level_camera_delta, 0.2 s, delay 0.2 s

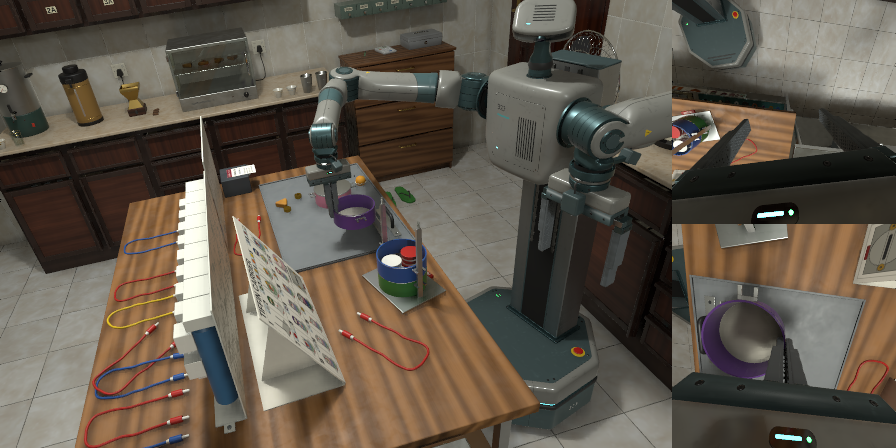R -96 798 1328, 0 100 0, -97 0 -25, 3. L 389 609 755, 0 100 0, 50 0 -87, 128. Base. Camera 915, -6 53 84, 99 11 0

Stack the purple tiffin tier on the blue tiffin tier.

R569411473501494500497 L500500500500500500500 B500500500
